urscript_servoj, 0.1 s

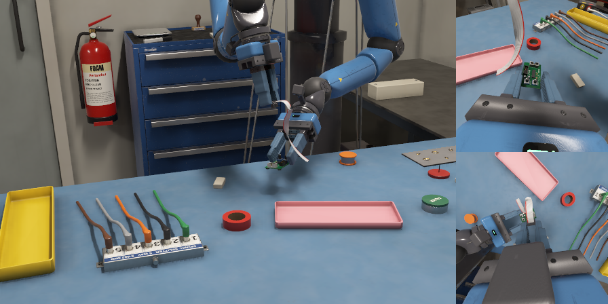R joints -45 29 95 9 -107 -37, 452 200 220, 9 31 -95, 99 -8 7, 17. L joints -9 -32 116 -32 -26 -150, 424 216 81, 88 10 -47, 6 -99 -10, 39. Torso joints 721. Camera 1435 853 525, -74 -58 -34, -61 79 -3
servoj([-0.7783, 0.5068, 1.6511, 0.1646, -1.8636, -0.6521]) # right
rq_move(209) # right
servoj([-0.1541, -0.5599, 2.0224, -0.5599, -0.4609, -2.6177]) # left
rq_move(149) # left
set_torso([0.721])

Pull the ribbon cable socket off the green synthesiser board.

servoj([-0.7785, 0.5078, 1.6496, 0.1658, -1.8630, -0.6517]) # right
rq_move(255) # right
servoj([-0.1143, -0.5260, 1.9121, -0.5448, -0.4035, -2.5457]) # left
rq_move(254) # left
